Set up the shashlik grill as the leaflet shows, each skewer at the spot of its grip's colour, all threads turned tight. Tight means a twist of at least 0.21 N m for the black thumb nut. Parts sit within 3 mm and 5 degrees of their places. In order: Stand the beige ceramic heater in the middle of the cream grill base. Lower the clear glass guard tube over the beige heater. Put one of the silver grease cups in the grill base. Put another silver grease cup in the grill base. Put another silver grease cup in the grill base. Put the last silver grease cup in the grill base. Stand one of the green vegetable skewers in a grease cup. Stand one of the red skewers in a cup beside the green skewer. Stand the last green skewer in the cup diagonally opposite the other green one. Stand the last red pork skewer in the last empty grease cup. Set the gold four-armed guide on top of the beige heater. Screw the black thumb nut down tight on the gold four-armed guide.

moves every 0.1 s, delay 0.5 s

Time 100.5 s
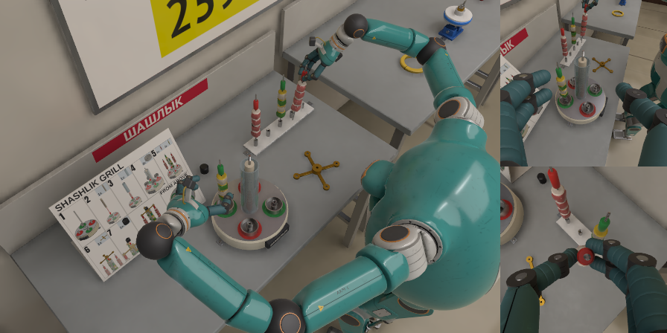C553 R543758533442582497493499600008t500486645i512510646m488514646e644741547 L475721395537547580591500458073t500545646i512456647m488456647e514727321

R468490455500496500500
R467491457500496499500
R466491459500496499500
R465492459501496500500
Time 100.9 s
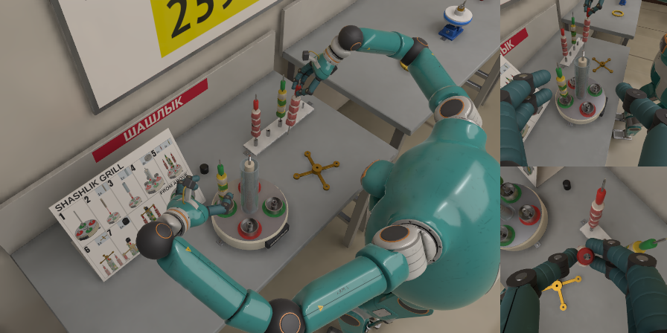C553 R534754511444582494487498599008t500486645i512510646m488514646e626740545 L475721395537547580591500458073t500545646i512456647m488456647e514727321

R464495459501497500500
R465498459501497500500e458495469
R467501459501496500500
R471503460500496500500
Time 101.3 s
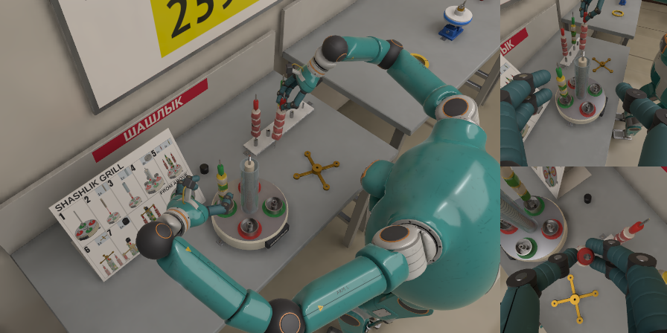C553 R520750493445583491481498598008t500486645i512510646m488514646e605737537 L475721395537547580591500458073t500545646i512456647m488456647e514727321

R480504469500497500500
R488505478
R495503490500499501500
R498500497
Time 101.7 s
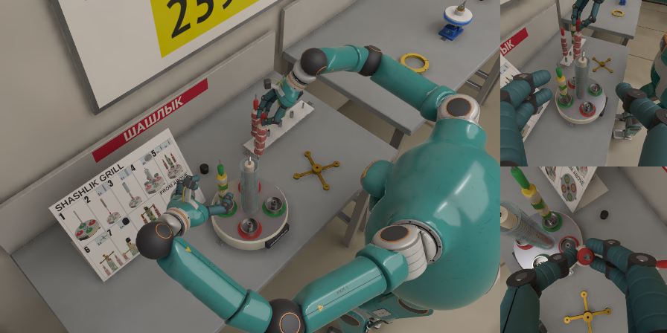C553 R505750475447584490476497597008t500487645i512510646m488514646e586735524 L475721395537547580591500458073t500545646i512456647m488456647e514727321

hold
hold
R500502499501500497500
R500504499503500494500
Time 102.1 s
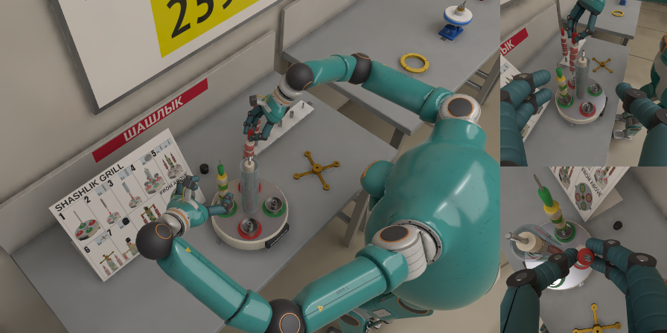C553 R499752465447584488473496596008t500487645i512510646m488513646e580734517 L475721395537547580591500458073t500545646i512456647m488456647e514727321

R499505498503500493500
R499504498502500494500
R500502498501500496500
hold
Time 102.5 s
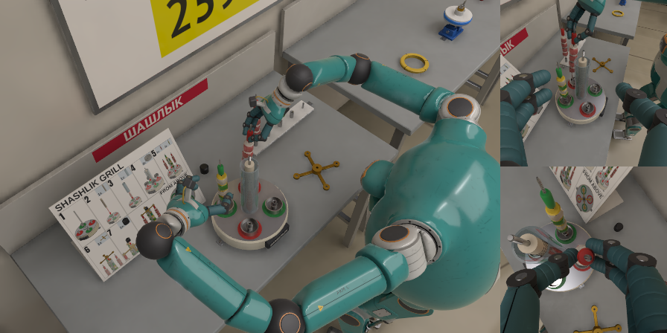C553 R499752465448585489473496596008t500487645i512510646m488513646e579734516 L475721395537547580591500458073t500545646i512456647m488456647e514727321

hold
hold
R500501501
R499503501
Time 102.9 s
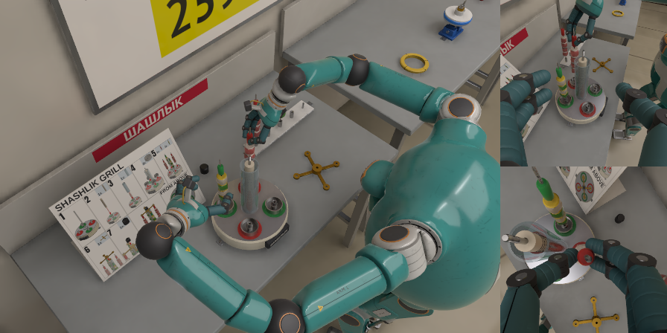C553 R498754464456589491472495596008t500487645i512510646m488513646e577731513 L475721395537547580591500458073t500545646i512456647m488456647e514727321

R499505501
R500505501
R500505501
R500505501
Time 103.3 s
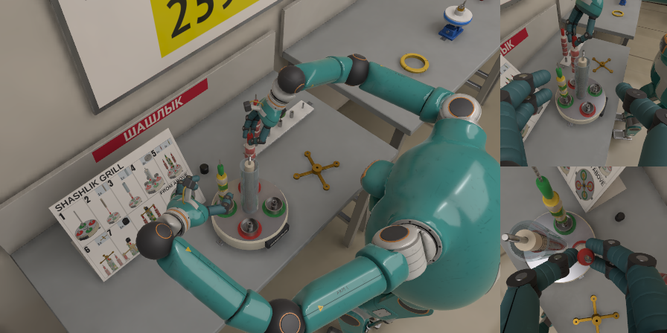C553 R498754464456589491472495596008t500487645i512510646m488513646e577731513 L475721395537547580591500458073t500545646i512456647m488456647e514727321

R500505500
R500504500
R500504500
R500505499
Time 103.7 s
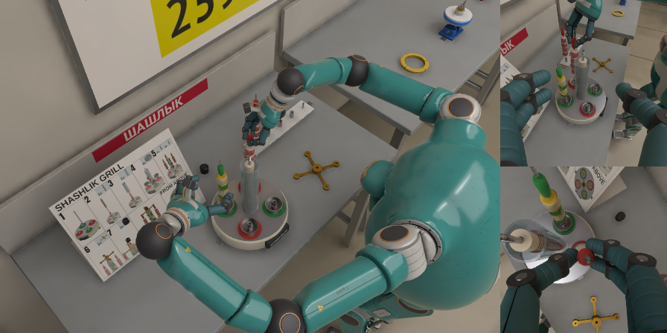C553 R498756465456589491472496596008t500487645i512510646m488513646e577733513 L475721395537547580591500458073t500545646i512456647m488456647e514727321

R500505499
R500505499
R500505500
R500505500
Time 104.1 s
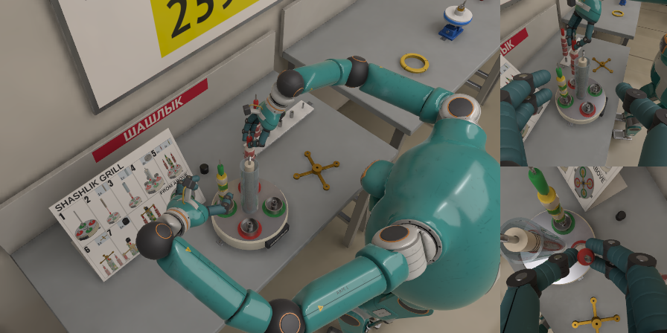C553 R498758465456589491472495596008t500487645i512510646m488513646e577734513 L475721395537547580591500458073t500545646i512456647m488456647e514727321

R500505500
R500505500
R500504500
R500504500
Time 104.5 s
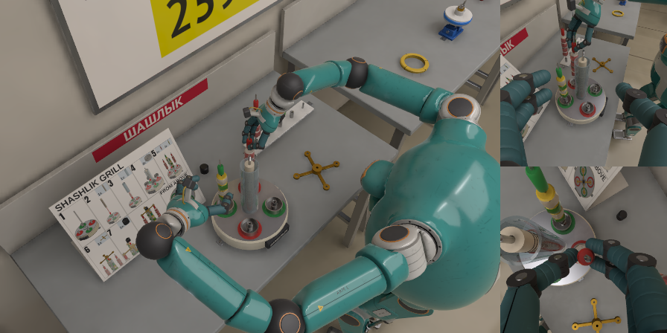C553 R498761464456589491472495596008t500487645i512510646m488513646e577735514 L475721395537547580591500458073t500545646i512456647m488456647e514727321

R500505500
R500505500
R500504499
hold
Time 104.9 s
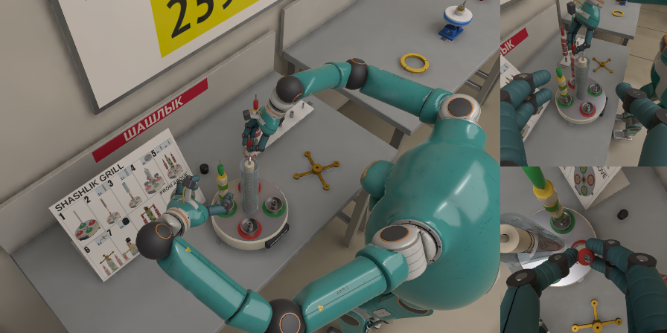C553 R498763464456589491472495596008t500487645i512510646m488513646e578737514 L475721395537547580591500458073t500545646i512456647m488456647e514727321

R500500500
hold
hold
Rt500505498i500497499m500496499
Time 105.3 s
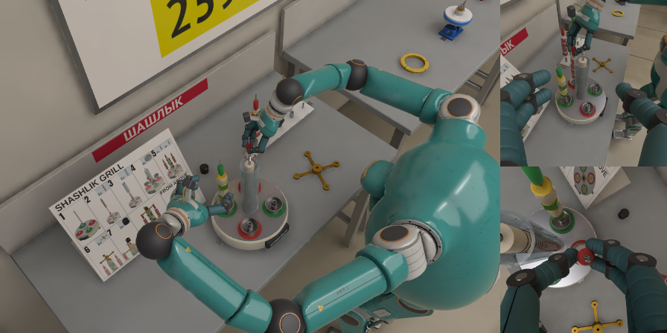C553 R498765464456589491472495596008t500487645i512510646m488513646e578738514 L475721395537547580591500458073t500545646i512456647m488456647e514727321

Rt500499500i500499500m500499500
Rt500498500i500502500m500502500
Rt500497500i500503500m500503500
Rt500497500i500504500m500504500
Rt500494500i500509500m500507500
Rm500505500
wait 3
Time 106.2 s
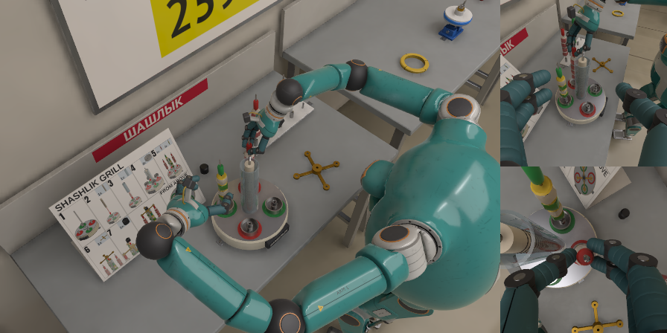C553 R498765464456589491472495596013t500484645i512513647m488516646e578738514 L475721395537547580591500458073t500545646i512456647m488456647e514727321

hold
hold
R506489501t500493500i500507500m500507500
R512477503
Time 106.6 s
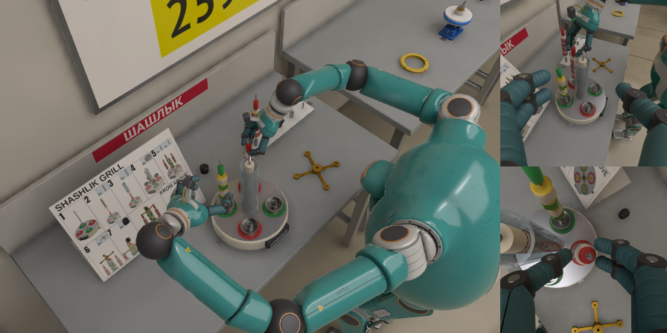C553 R498765464456589491472495596025t500478645i512520647m488521646e578738514 L475721395537547580591500458073t500545646i512456647m488456647e514727321

R517471509500502501500e507490510
R521474517499504502500
R525482531499507503500
R527489543499508504500
R527495548498508504500
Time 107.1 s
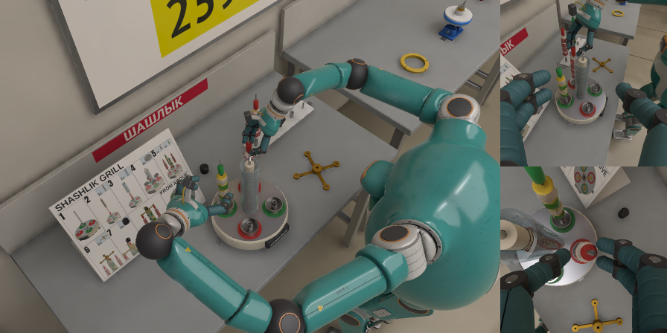C553 R500760465455589491472495596035t500473645i512525647m488525646e579735515 L475721395537546580591500458073t500545646i512456647m488456647e514727321

R527497549498508504500
R527498550499508503500
R526500551499507503500
R524501550499505503500
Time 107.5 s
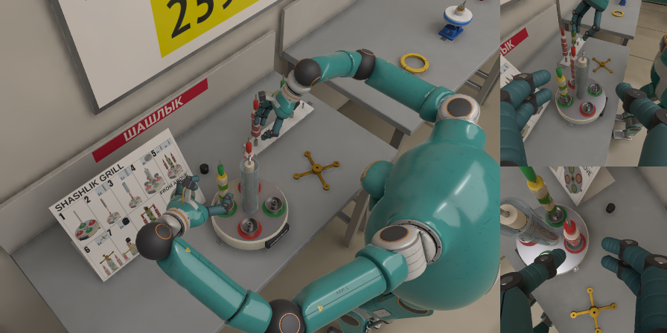C553 R510752477451587495481495598039t500471645i512528647m488528646e588734526 L475721395537546580591500458073t500545646i512456647m488456647e514727321

R524502551499505502500e545508517
R523504551499504502500
R522506551499503502500
R520510552
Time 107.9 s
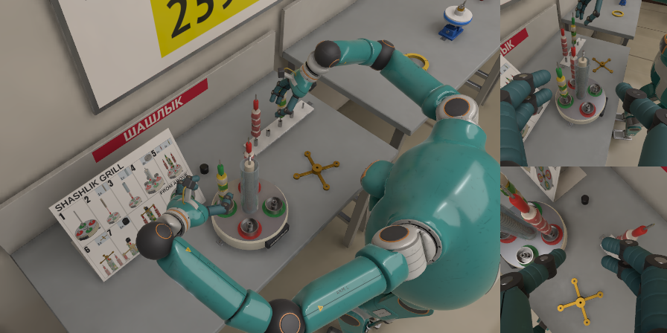C553 R522751499445584499493497600039t500471645i512528647m488528646e607737538 L475721395537546581591500458073t500545646i512456647m488456647e514727321

R517513552500501501500
R512520549
R507524543499500500500
R501523531499500500500
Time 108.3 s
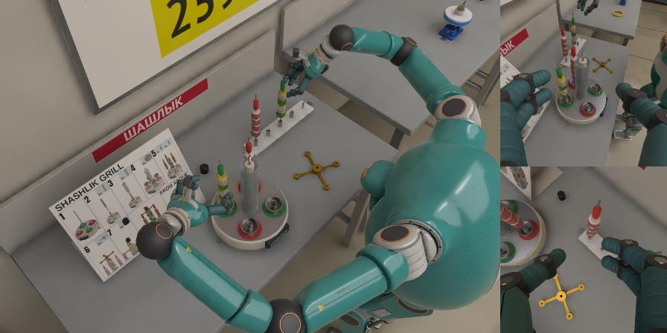C553 R532753521442582500499499600039t500471645i512528647m488528646e627739545 L475721395537547580591500458073t500545646i512456647m488456647e514727321

R497519519
R497511508
hold
R500500500
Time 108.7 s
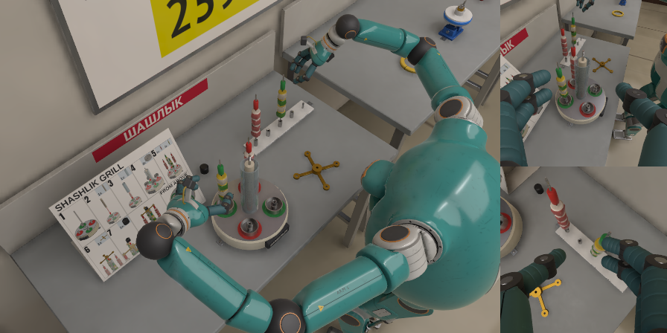C553 R538762543442581500499500600039t500471645i512528647m488528646e640742546 L475721395537547580591500458073t500545646i512456647m488456647e514727321

hold
R499502500t500504500i500495500m500496500
R494509500m500495500
R489517500t500501500i500499500m500499500
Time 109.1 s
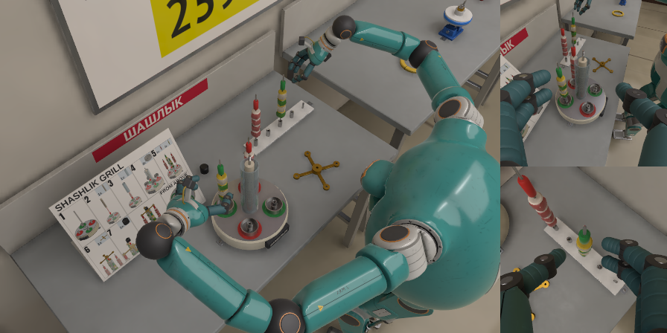C553 R537766546442581500499500600039t500471645i512528647m488528646e641744546 L475721395537547580591500458073t500545646i512456647m488456647e514727321

R486521501t500504499i500497499m500497499
R484523501500500501500t500502500i500499500m500498500
R486519500t500503499i500496499
R490515499t500506499i500494499m500495499
R494508500500500500500t500499500i500500501m500500501
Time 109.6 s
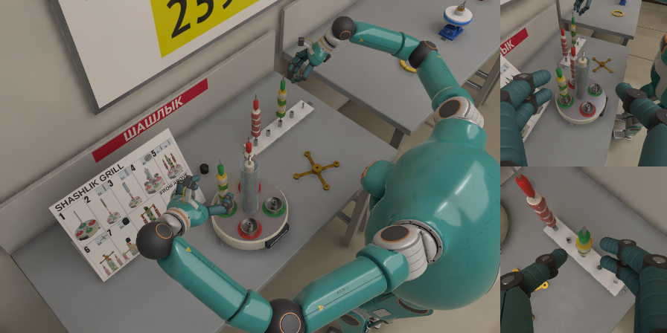C553 R535768547442581500499500600033t500474645i512524647m488525646e639746546 L475721395537547580591500458073t500545646i512456647m488456647e514727321

Rt500498501i500502500m500501500
Ri500503501m500502501
Rm500501500
Rt500503500i500496500m500496500
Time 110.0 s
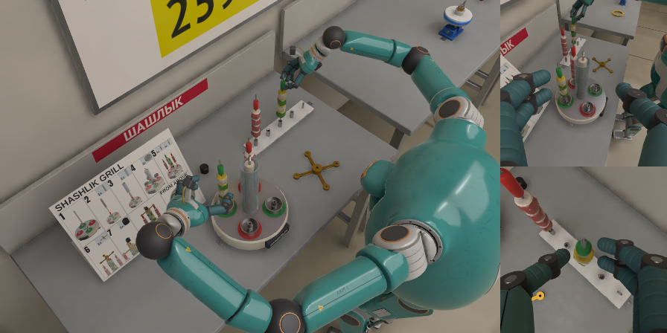C553 R529777547441581500499500600028t500477645i512522646m488523646e635751545 L475721395537547580591500458073t500545646i512456647m488456647e514727321

Rt500504500i500495500m500495500
Rt500504500i500494500m500495500
Rt500504500i500495500m500495500
Rt500504500i500495500m500495500
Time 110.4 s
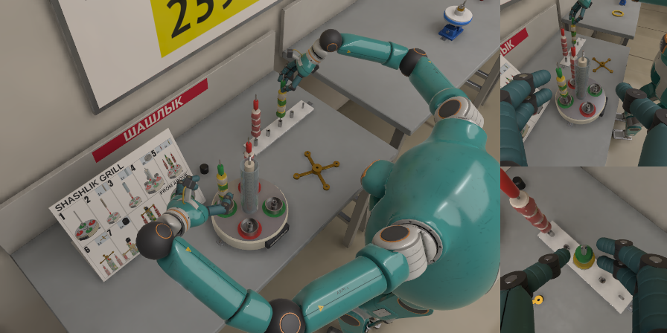C553 R528778547441581500499500600029t500476645i512523647m488523647e634751544 L475721395537547580591500458073t500545646i512456647m488456647e514727321

Rt500504500i500495500m500495500
Rt500504500i500495500m500495500
Rt500504500i500495500m500495500
Rt500500501i500499500m500499500
Rt500504498i500497498m500497498
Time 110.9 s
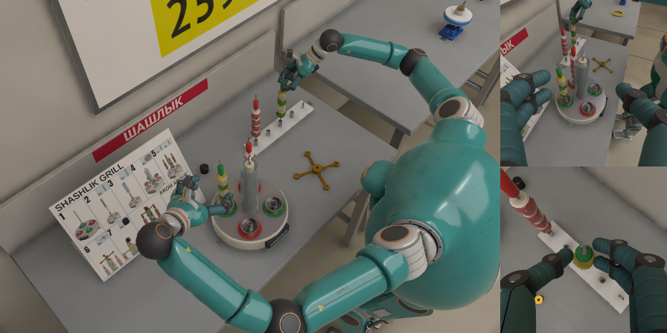C553 R528778547441581500499500600018t500481645i512516647m488517647e634751544 L475721395537547580591500458073t500545646i512456647m488456647e514727321

Rt500508496i500494497m500494497
Rt500511495i500492496m500492496
Rm500492497
hold
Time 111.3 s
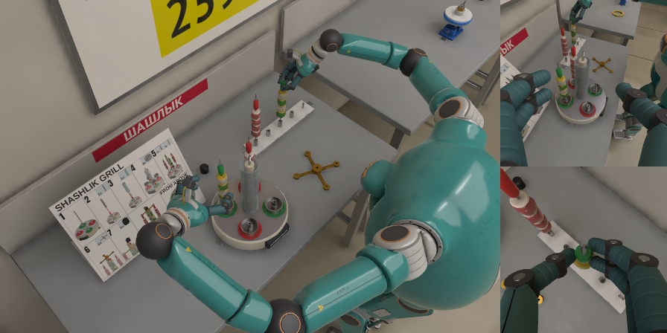C553 R528778547441581500499500600011t500484645i512512647m488513646e634751544 L475721395537547580591500458073t500545646i512456647m488456647e514727321

hold
R500488500
R500476499
R500467498
R500466493500499500500
R499469479500497500500
R497474465501496499500
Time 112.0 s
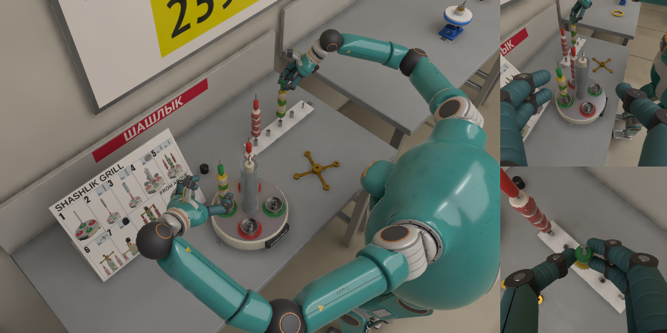C553 R528777547441581500499500600010t500485645i512511646m488512646e634750545 L475721395537547580591500458073t500545646i512456647m488456647e514727321

R496480455501495499500
R496484452500495499500
R497487450500496499500
R496488450501496499500e476498495
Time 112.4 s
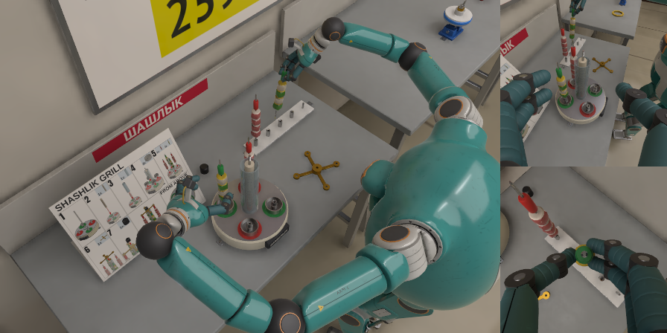C553 R528763543441581499498500600009t500485645i512511646m488512646e631744545 L475721395537547580591500458073t500545646i512456647m488456647e514727321

R496489449501496500500
R496492449500496499500
R496491448500496499500
R495493449500496499500
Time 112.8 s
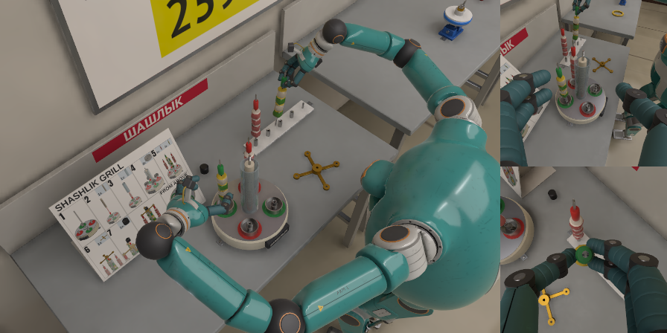C553 R526756522443582496491499600009t500485645i512511646m488512646e624741544 L475721395537547580591500458073t500545646i512456647m488456647e514727321

R495494449500496500500
R495495449501496500500
R495496448501496499500
R495497448500497499500
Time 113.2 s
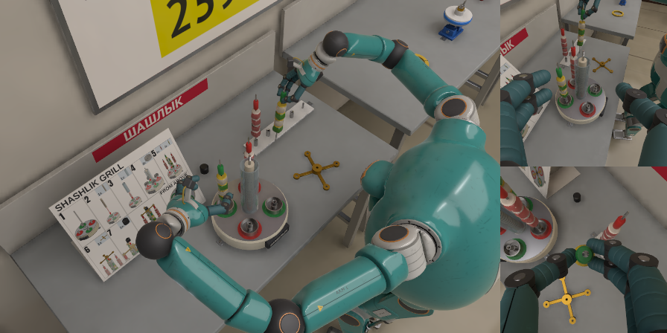C553 R524752500444583493485498599009t500485645i512511646m488512646e612739540 L475721395537547580591500458073t500545646i512456647m488456647e514727321

R494499449500497500500
R494501448500497500500
R494503451501497500500e469498469
R495504455501497499500
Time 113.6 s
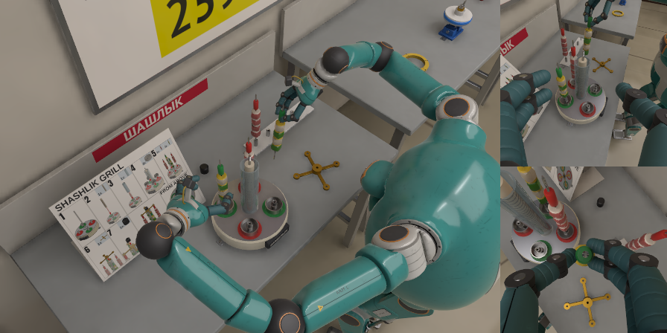C553 R522750478445583491479497598009t500485645i512511646m488512646e597736533 L475721395537547580591500458073t500545646i512456647m488456647e514727321

R496504465
R498504476500499500500
R499502489
R500500497
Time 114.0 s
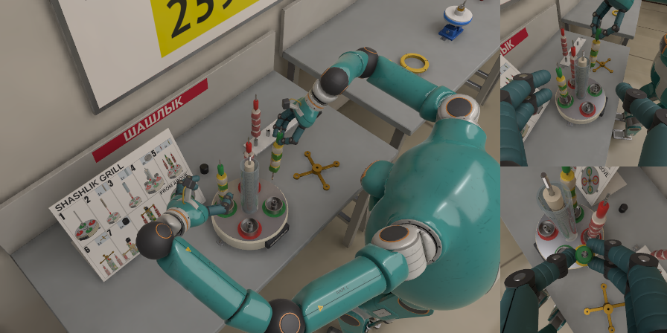C553 R520750456446584490475496597009t500485645i512511646m488512646e583734521 L475721395537547580591500458073t500545646i512456647m488456647e514727321

hold
hold
hold
R502501500
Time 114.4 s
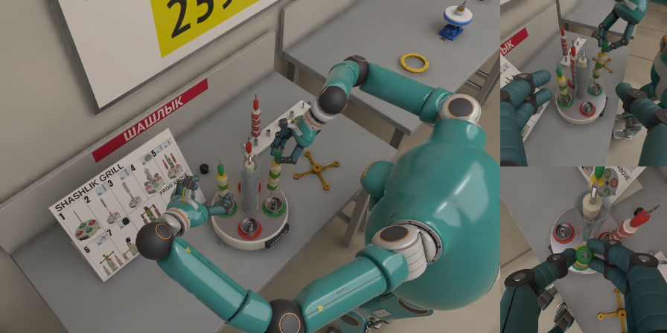C553 R518752445447584489474496596009t500485645i512511646m488511646e577733513 L475721395537547580591500458073t500545646i512456647m488456647e514727321

R503503500
R503504500
R503504499
R504504499
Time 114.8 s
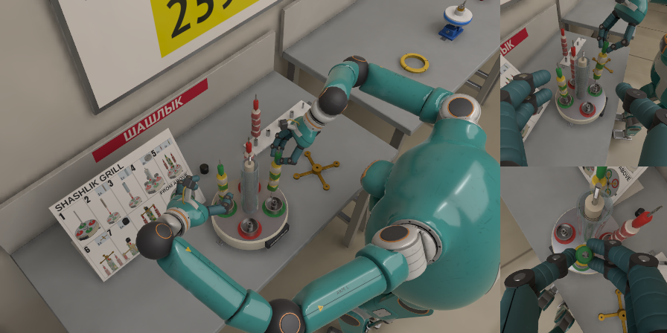C553 R518752445447584489474496596009t500485645i512511646m488511646e577733513 L475721395537547580591500458073t500545646i512456647m488456647e514727321

R504504500
R504504500
R503504500
R502504500
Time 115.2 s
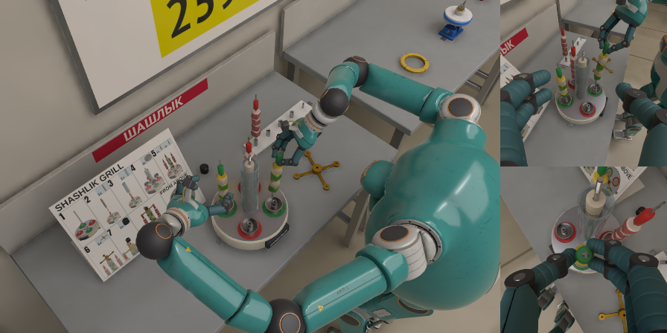C553 R520754445447584489473496596009t500485645i512511646m488512646e577734514 L475721395537547580591500458073t500545646i512456647m488456647e514727321

R501504500
R501504500
R500505500
R500506500
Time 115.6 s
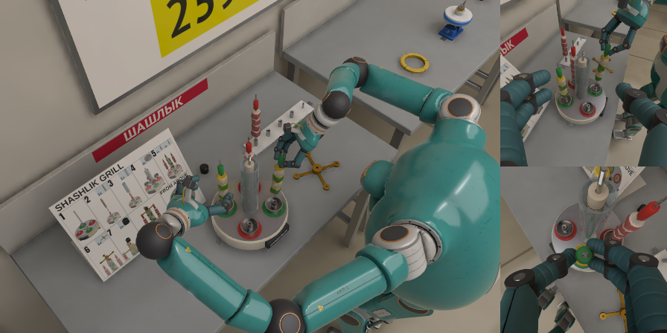C553 R521756444447584489474496596009t500485645i512511646m488511646e578736514 L475721395537547580591500458073t500545646i512456647m488456647e514727321

R500506500
R499505500
R498504500
R498504500
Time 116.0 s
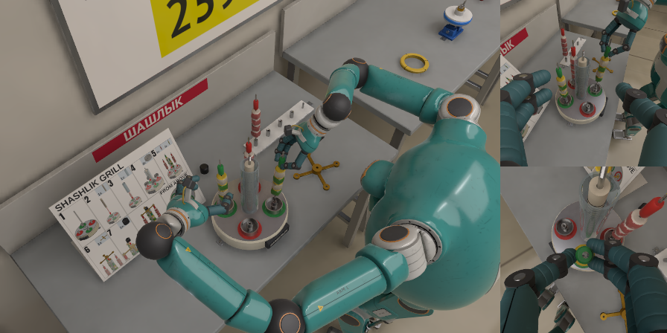C553 R522758444447584489474496596009t500485645i512511646m488512646e578737515 L475721395537547580591500458073t500545646i512456647m488456647e514727321

R498504500
R498504500
R498505501
R498505501
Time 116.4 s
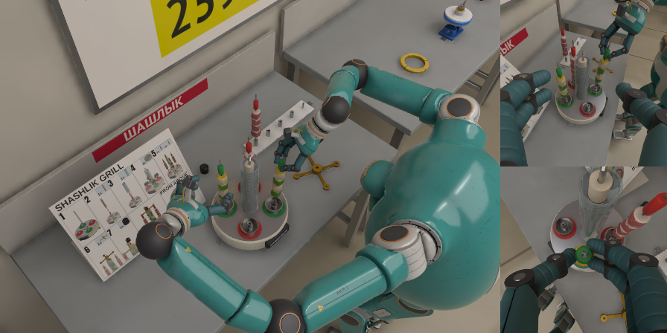C553 R521760444447584489474496596009t500485645i512511646m488512646e578738515 L475721395537547580591500458073t500545646i512456647m488456647e514727321

R498505501
R498505500
R498505500
R498504500
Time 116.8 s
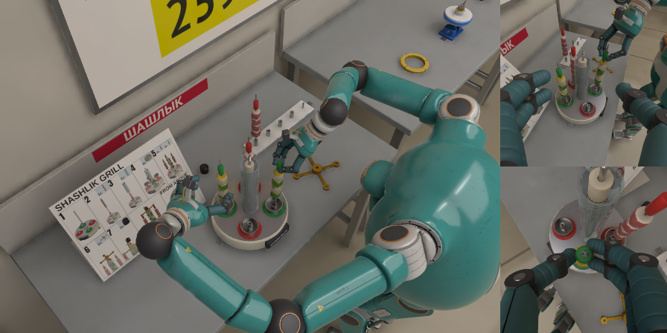C553 R520762445447584489473496596009t500485645i512511646m488512646e579740515 L475721395537547580591500458073t500545646i512456647m488456647e514727321

R499504500
Rt500511496i500494498m500494498
R500500500
hold
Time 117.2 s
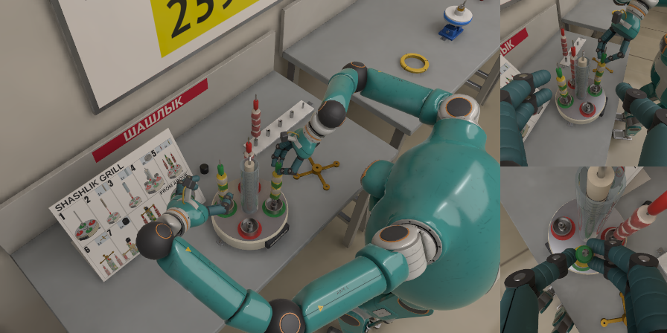C553 R519765445447584489474496596009t500485645i512511646m488511646e579741515 L475721395537547580591500458073t500545646i512456647m488456647e514727321

hold
R500500500t500507497i500494498m500495499
Rt500502499i500498499m500498499
Rt500499500i500501500m500501500
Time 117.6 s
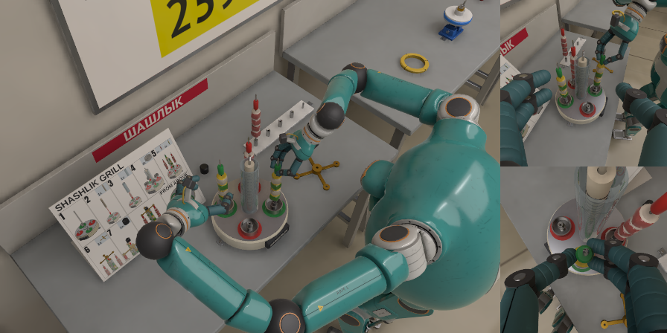C553 R519766445447584489473496596009t500486645i512512647m488512646e579742515 L475721395537547580591500458073t500545646i512456647m488456647e514727321

Rt500498500i500502500m500502500
Rt500497500i500503500m500503500
Rt500496500i500504500m500504500
Rt500494500i500507500m500507500
Rt500496500
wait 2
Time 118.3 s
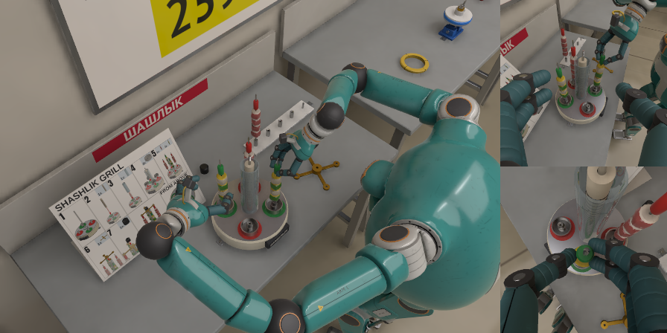C553 R519766445447584489474496596013t500484645i512514647m488514646e579742515 L475721395537547580591500458073t500545646i512456647m488456647e514727321

hold
hold
R506490502t500493500i500507499m500507500
R512480504
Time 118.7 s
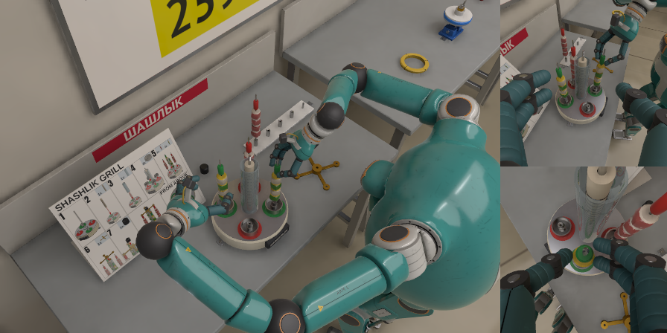C553 R519766445447584489474496596025t500478645i512520647m488520646e579742515 L475721395537547580591500458073t500545646i512456647m488456647e514727321

R517473507500501500500i500506500
R519472513500502500500
R516476527499504500500
R512483541499505499500
R507491549499505499500e529503528
